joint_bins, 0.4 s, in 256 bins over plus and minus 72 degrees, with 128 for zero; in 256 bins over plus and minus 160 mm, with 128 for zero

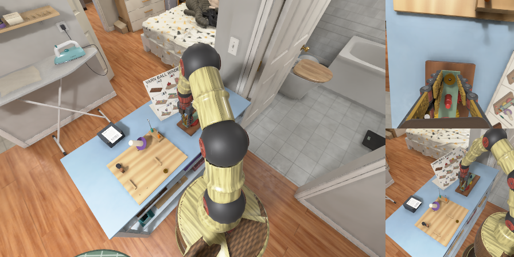R joints 29 25 37 85 0 33 -130, 533 -277 84, 0 0 -100, 98 20 0, 32. Torso joints 347. Base. Camera 30 139 967, 41 -38 -83, -68 -73 0

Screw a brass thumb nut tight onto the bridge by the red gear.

128 128 128 128 129 128 75 43 128 128 128 128
